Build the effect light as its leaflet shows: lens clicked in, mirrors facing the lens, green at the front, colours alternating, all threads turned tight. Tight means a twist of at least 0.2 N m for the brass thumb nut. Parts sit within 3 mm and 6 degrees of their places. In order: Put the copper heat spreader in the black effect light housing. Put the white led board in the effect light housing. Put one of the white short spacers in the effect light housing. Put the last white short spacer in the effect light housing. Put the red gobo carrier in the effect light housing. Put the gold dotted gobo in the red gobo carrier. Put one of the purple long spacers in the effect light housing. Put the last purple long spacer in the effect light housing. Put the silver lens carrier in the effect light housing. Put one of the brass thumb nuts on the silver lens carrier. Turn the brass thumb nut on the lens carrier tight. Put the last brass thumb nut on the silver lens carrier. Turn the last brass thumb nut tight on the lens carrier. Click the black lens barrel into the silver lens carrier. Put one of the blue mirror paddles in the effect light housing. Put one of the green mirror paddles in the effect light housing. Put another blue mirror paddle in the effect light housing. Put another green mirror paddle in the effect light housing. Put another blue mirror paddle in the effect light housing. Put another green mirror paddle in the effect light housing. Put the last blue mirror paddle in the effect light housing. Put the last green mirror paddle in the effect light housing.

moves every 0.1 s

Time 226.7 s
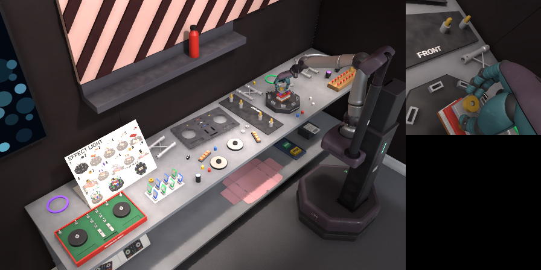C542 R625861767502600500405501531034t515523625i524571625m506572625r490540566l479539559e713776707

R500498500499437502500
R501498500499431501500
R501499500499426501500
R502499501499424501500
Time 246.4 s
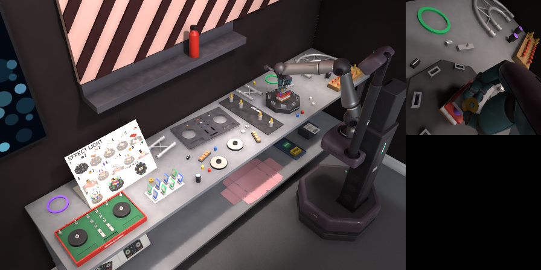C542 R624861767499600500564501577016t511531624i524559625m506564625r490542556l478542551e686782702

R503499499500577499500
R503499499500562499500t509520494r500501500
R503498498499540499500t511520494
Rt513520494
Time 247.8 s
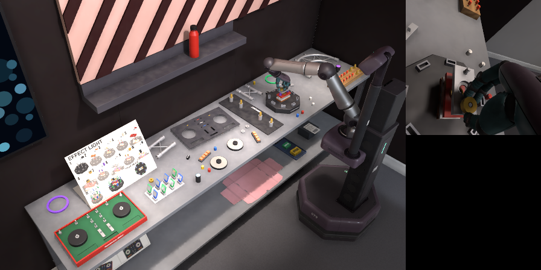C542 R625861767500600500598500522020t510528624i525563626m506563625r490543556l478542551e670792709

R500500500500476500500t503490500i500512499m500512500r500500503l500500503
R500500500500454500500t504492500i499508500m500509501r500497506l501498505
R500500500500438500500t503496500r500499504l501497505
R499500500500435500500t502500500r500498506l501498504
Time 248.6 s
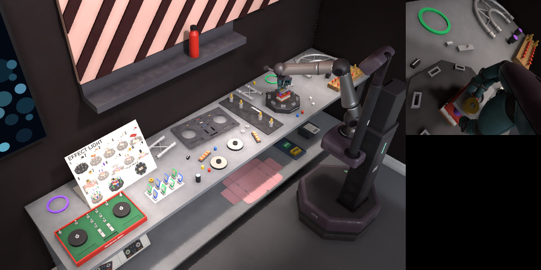C542 R624861767500600500553500585038t515520624i524573626m506573625r490540565l478539558e685782701

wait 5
R501501500
hold
hold
Rt500501500i500498500m500498500
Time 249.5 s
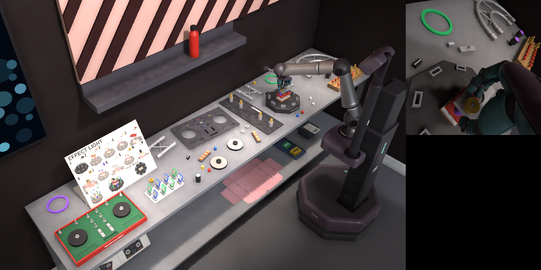C542 R624862767500600500552500585038t515520624i524573626m506573625r490540566l478539559e686782701

Rt500511500i500487500m500488500
Rt500511500m500488500
R501500499t500511500i500490499m500489499
Rt500501500m500499499
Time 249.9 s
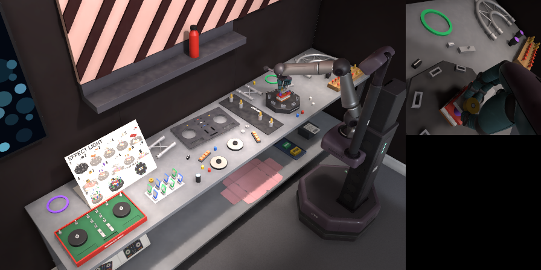C542 R624861767500600500552500585019t515528625i524561625m506564626r490540566l478539559e686782701

Rt501509497i499495498m500494497r500500499l501500499
Rt502520493i498490497m499489495r500500497l501500497
Rt503528489i498486495m499485493
R502500499500502500500t502523492i498488496m499487495r500500497
R502499500500511500500t502524491i498488495m500486494r500500497l501501498
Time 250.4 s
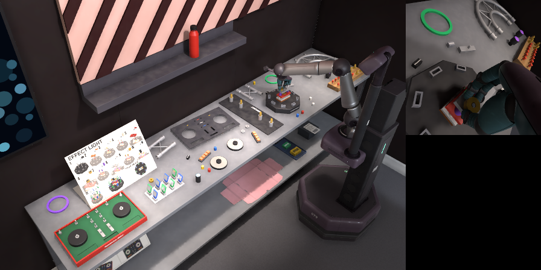C542 R624862767500600500553500585015t516531624i524560625m505563625r490540563l479539556e685782701

R502499500499522500500t502525490i497488495m500485494l501501498
R502499500499530500500r500500497l500501498
R503499500500535500500r500500497l500500498
R503500499500537500500
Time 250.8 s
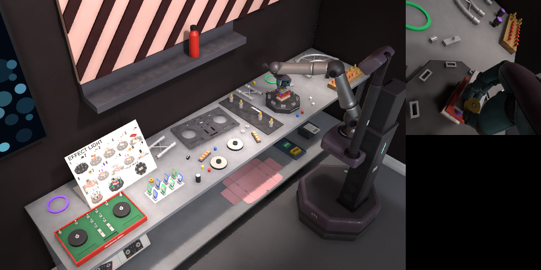C542 R624862768500600500576500565015t513531624i523559624m507563625r490540559l479540553e679785703

R503500499500537500500i498489496m499485493r500501497l500501498
R503500499499538500500e476519517
R503500499499536500500
R503499498499527500500
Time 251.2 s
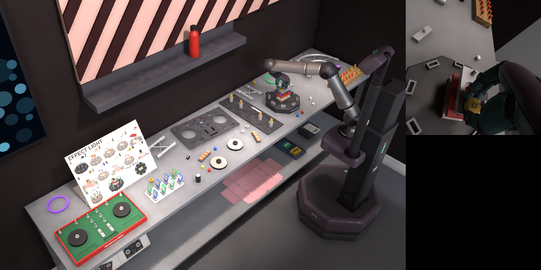C542 R624862768500600500595500531015t511531623i523557624m507564625r490541557l478541552e671791707

Rt507526490i498491497m499484493r500501499l500500499
hold
hold
Rt508526490r499502499
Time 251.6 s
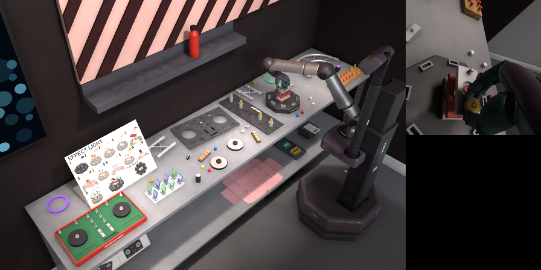C542 R624862768500600500597500523015t512531624i523558625m508564625r490542556l478541551e669793709

hold
Rt506520493i499493497m498488495r500501500
Rt502507498i500497499m499496498r500499500
R502500498500501500500t499499500i500501500m500501500
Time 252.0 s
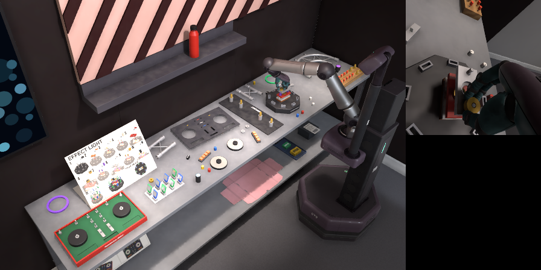C542 R624862768500600500597500522016t513530624i524559625m507564625r490543556l478542551e669793709

Rt499497500i499503500m501503500r500499500
R502500499500497500500t499495500i500505500m501505500
R501500499500478501500t501490500i500513500m500511500r500499504l501499504
R501499499500456501500t502492500i500514500m499511500l500499503
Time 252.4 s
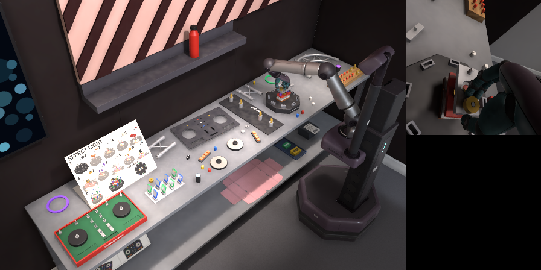C542 R624862767500600500595500532032t513522624i524568625m508570624r490541558l478541553e670792708

R500499499500439501500t502496500i500509500m499511500r500499507l501498506
R500499499500434500500i500502500m498507501l500499503
R500499499501449500500m499501501r500499504l500500503
Rm500496501r500500502l500500502
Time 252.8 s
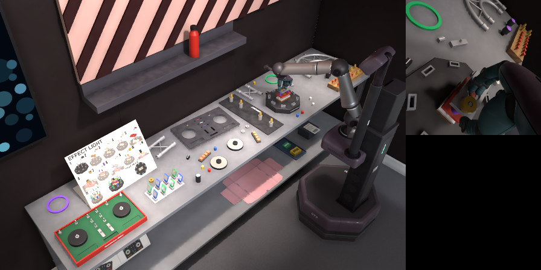C542 R626862767500600499559501581041t514520624i521575625m506578625r490540564l478540557e683783702

Ri502497500m501495500r500500502
R495499501501494501500i504497501m500496500
Ri504496501m500498500r500500501l501500501
Ri505496500
Rt500505501i504492500m500494500
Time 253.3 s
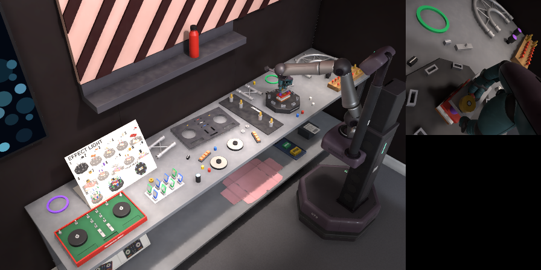C542 R626862767501600500554500584039t515520624i520575626m506573625r490540566l479539559e686781701

R493499503t500511501i504486499m500488500
R492499503t500511500i503486499m500488500
Rt500506500i503491499m500499500
Rt501507497i503492497m500500498r500500499
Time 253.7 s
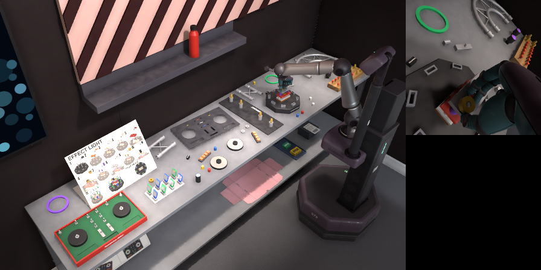C542 R626861767502600500554499584025t514526625i521571627m506562626r490540566l479539559e685782701

Rt502517494i502487496m500496496r500500497l500500498
Rt504527490i501481494m499489495
Rt504528490i501480495r500500497l501500497
R493499503501500502500i502479494m500493498r500500497
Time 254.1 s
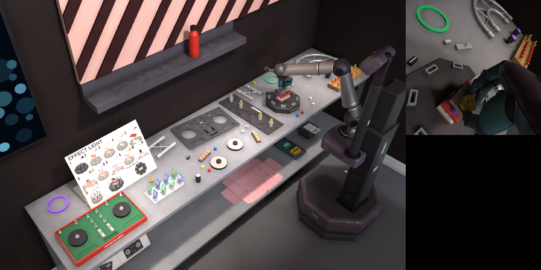C542 R626862766502600500554499584020t513530623i520572626m505558622r490540563l479539557e685782701

R493499504501509502500t505526490i502478494l501501498
R493499505501520502500t505526490m500493498r500500497l500500498
R494498505501528502500l500500498
R494499505501533502500r500501497l500500498
